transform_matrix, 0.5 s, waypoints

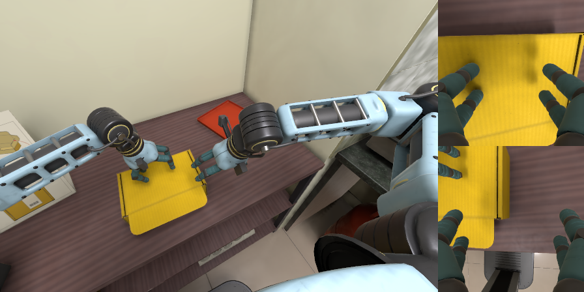R 401 -161 162, 41 18 -90, 3 -98 -19, 110, tips 19 -63 131, 19 64 131, -19 63 131, -19 -63 131. L 512 -1 104, 13 -23 -96, -3 -97 23, 71, tips 19 44 131, 19 -44 131, -19 -44 131, -19 44 131. Base. Camera 124 -35 575, 61 -28 -74, -42 -91 0
right matrix: 0.913 0.026 0.406 0.401 -0.052 -0.982 0.181 -0.161 0.404 -0.186 -0.896 0.162; gripper: 0.110; thumb: 0.019 -0.063 0.131; index: 0.019 0.064 0.131; middle: -0.019 0.063 0.131; ring: -0.019 -0.063 0.131
left matrix: 0.991 -0.028 0.128 0.512 0.002 -0.973 -0.232 -0.001 0.131 0.230 -0.964 0.104; gripper: 0.071; thumb: 0.019 0.044 0.131; index: 0.019 -0.044 0.131; middle: -0.019 -0.044 0.131; ring: -0.019 0.044 0.131
base: 0.000 0.000 0.000

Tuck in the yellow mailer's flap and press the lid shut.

right matrix: 0.991 -0.005 0.133 0.346 0.009 -0.994 -0.110 -0.116 0.133 0.110 -0.985 0.160; thumb: 0.019 -0.063 0.130; index: 0.019 0.063 0.131; middle: -0.019 0.062 0.132
left matrix: 0.990 -0.031 0.135 0.514 0.003 -0.971 -0.240 0.000 0.139 0.238 -0.961 0.101; gripper: 0.072; middle: -0.019 -0.045 0.131
